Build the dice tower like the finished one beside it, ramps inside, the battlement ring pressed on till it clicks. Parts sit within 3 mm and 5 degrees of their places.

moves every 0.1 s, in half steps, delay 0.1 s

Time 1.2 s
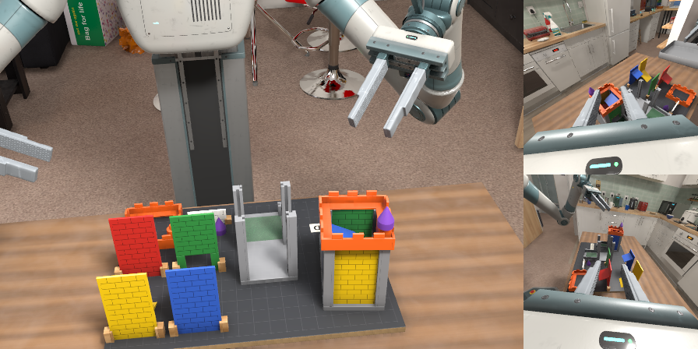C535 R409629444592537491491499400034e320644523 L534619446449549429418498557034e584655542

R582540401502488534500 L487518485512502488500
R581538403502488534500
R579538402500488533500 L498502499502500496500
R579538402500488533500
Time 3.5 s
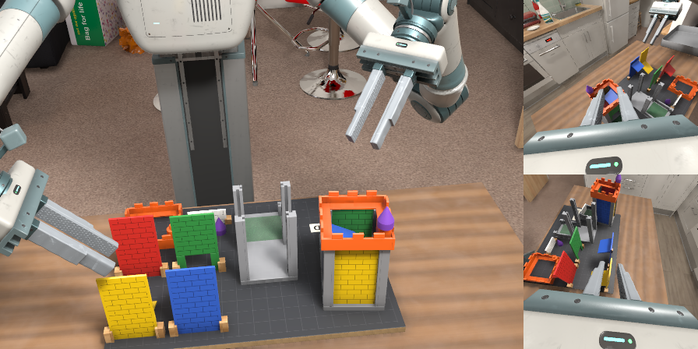C535 R439644406569572506508500400030e360623477 L531622443452558433419500558030e585650535

R520550505
R521548503
R518542504
R512528503
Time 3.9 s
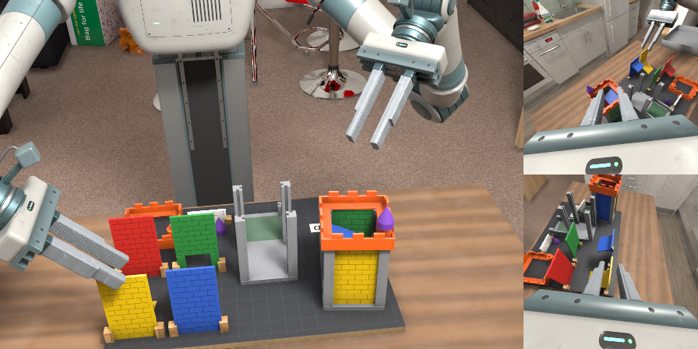C535 R442652407569572506508500400030e361627478 L531622443452558433419500558030e585650535

R505514502
hold
R497498501500500500470
hold
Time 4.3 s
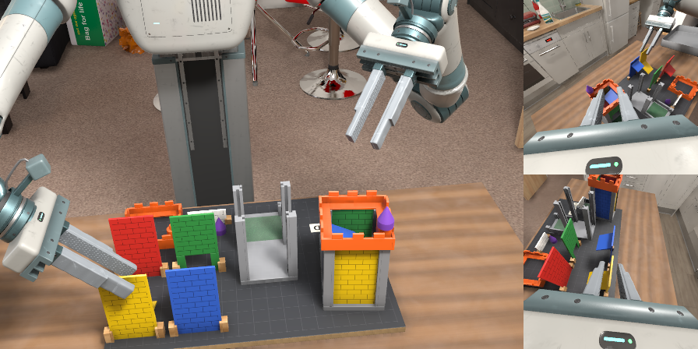C535 R443656407569572506508500400028e362629478 L531622443452557433419500558030e585650535

hold
hold
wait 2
R498480504e509496495
R498462504
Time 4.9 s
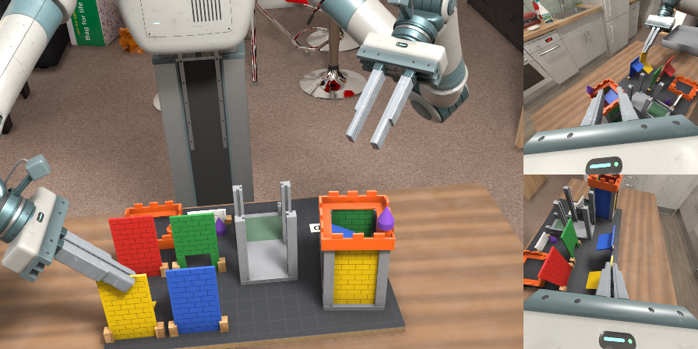C535 R443655407569572506508500400003e362629478 L531622443452557433419500558030e585650535

R500438504
R501422507 L498498504
R502410514
R503400523
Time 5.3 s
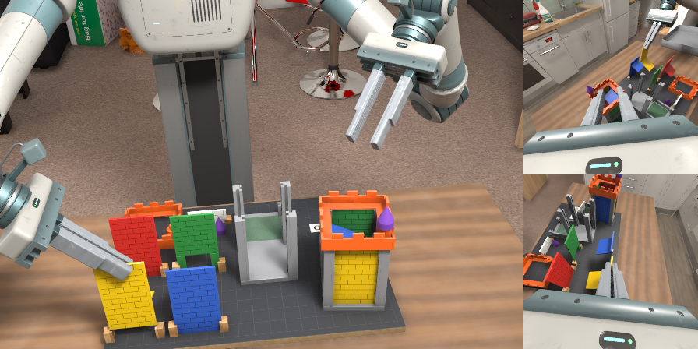C535 R443648407569572506508500400003e363626477 L531622443452557433419500558030e585650535

R507388534
R511378544500500500500
R516372551
R523374556e506456483
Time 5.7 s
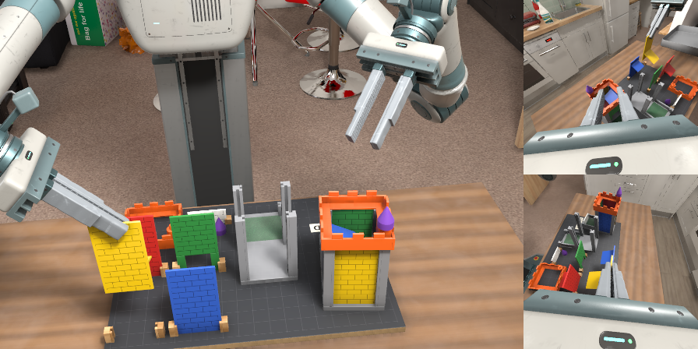C535 R444631411569572505508500400003e360619475 L531622443452557433419500558030e585650535

R542388563
R564408566
R590438569
R607462570
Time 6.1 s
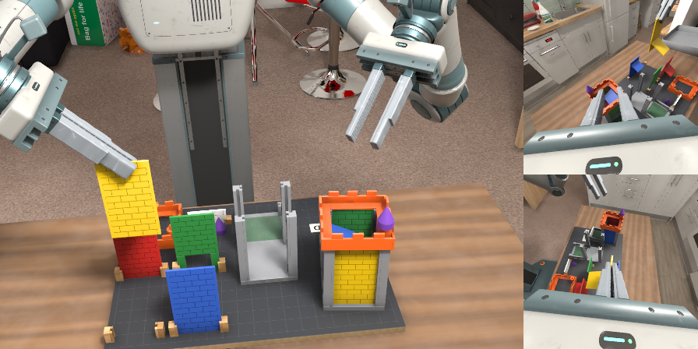C535 R450613420569572505508500400003e362613472 L531622443452557433419500558030e585650535

R616484570
R622494566501500498500
R624504556e581516486
R625512543
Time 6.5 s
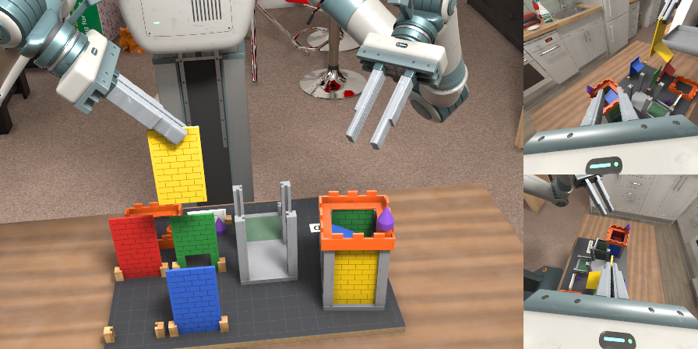C535 R468608431569572505508500400003e370613469 L531622443452557433419500558030e585650535

R620520526
R608526509
R583524496
R559522491
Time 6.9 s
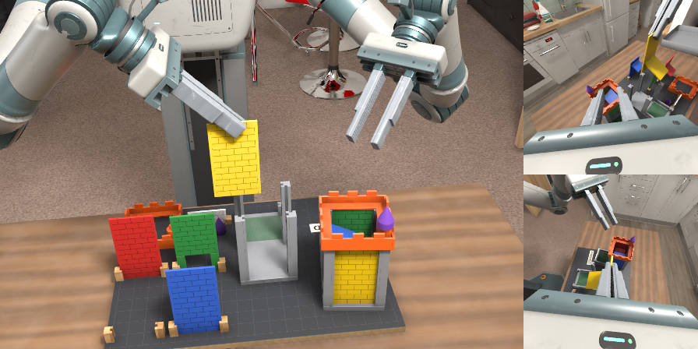C535 R488611437569572506508500400003e384614468 L532622443452558433419500558030e585650535

R531512494
hold
R502500501
hold
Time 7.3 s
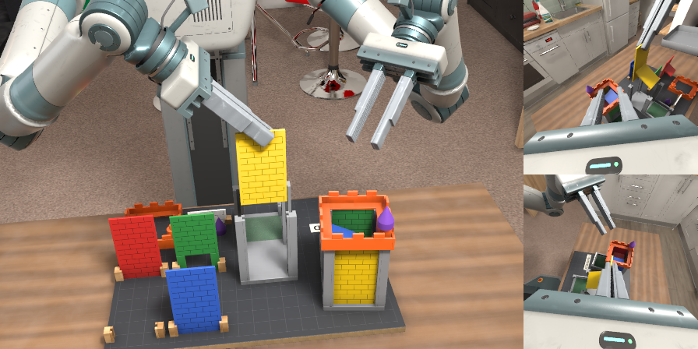C535 R496614436569572506508500400003e390615467 L532622443452558433419500558030e585650535

hold
R497500501
R498502499
R498506499
R497510501
R497512501
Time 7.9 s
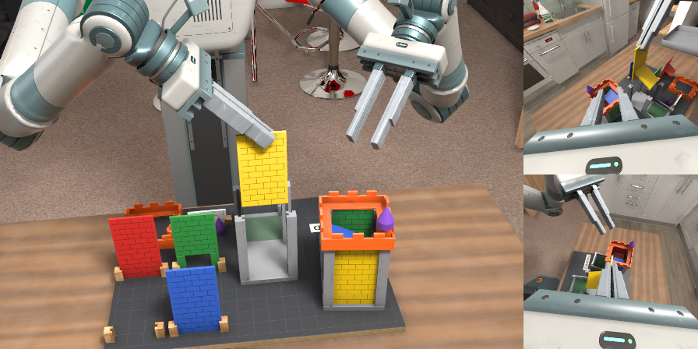C535 R496615435569572506508500400003e390615467 L532622443452557433419500558030e585650535

R497514503
R497512503
R497512503
R498512504
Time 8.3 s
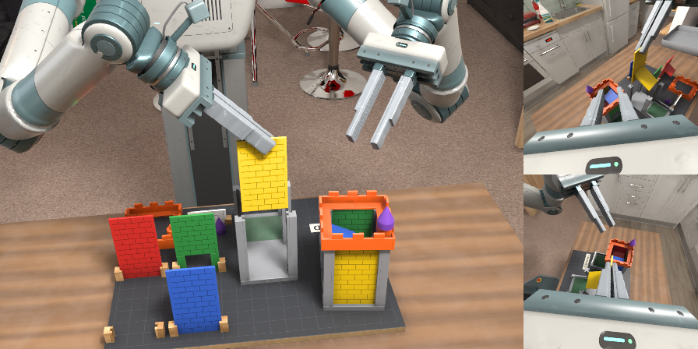C535 R496617435569572505508500400003e390617468 L532622443452557433419500558030e585650535

R499514502
R499514502
R497514501
R497510503
